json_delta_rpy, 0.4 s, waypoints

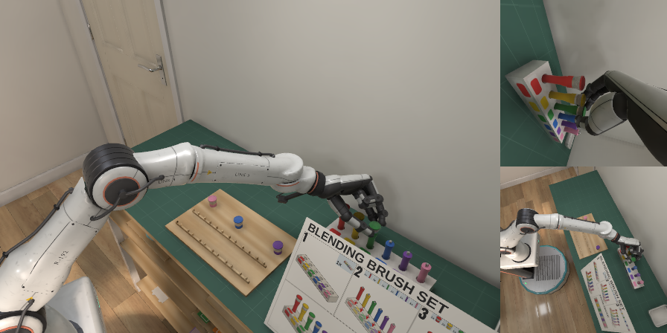R 898 -155 123, 23 -76 -60, 96 27 3, 22, tips 21 46 176, 34 88 178, 9 90 178, -14 61 79, -31 60 72. Camera 307 -573 856, 37 69 -62, 86 -50 -4

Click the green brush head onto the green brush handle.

{"arm": {"position": {"x": 0.1, "y": -0.1, "z": -0.4}, "grip": 0.22, "thumb": {"thumb_x": -0.2, "thumb_y": -4.5, "thumb_z": 0.1}, "index": {"index_x": 0.0, "index_y": 5.3, "index_z": -0.1}, "middle": {"middle_x": 0.1, "middle_y": 4.5, "middle_z": 0.0}, "ring": {"ring_x": -0.3, "ring_y": -0.4, "ring_z": 0.1}, "little": {"little_x": 0.8, "little_y": -0.5, "little_z": 0.4}}}
